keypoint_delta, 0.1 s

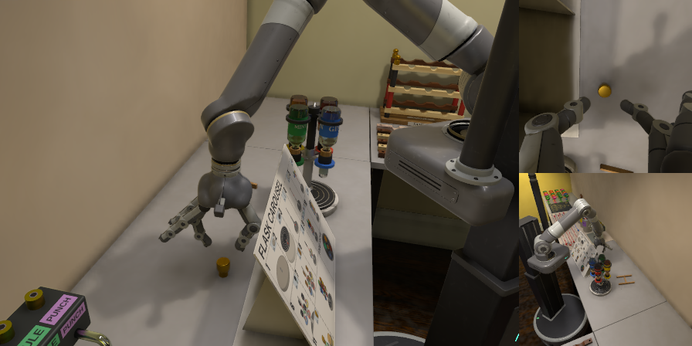R -62 563 738, -4 100 1, -99 -4 10, 52, tips 0 -39 176, 30 125 157, 0 37 178, -30 122 159. Base. Camera 660, 2 47 88, 100 -3 0

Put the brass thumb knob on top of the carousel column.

R502507497502501500493500501t500500500i500500500m500500500r500504497 B500500500
